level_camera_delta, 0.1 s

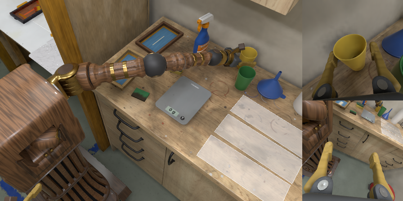R -309 836 201, 48 47 74, 86 -11 -50, 100. L 450 905 857, 86 36 35, 38 0 -93, 88. Camera 979, 0 83 56, 100 0 0

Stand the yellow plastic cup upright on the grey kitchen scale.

R500500500500500500500 L504501505500500499500
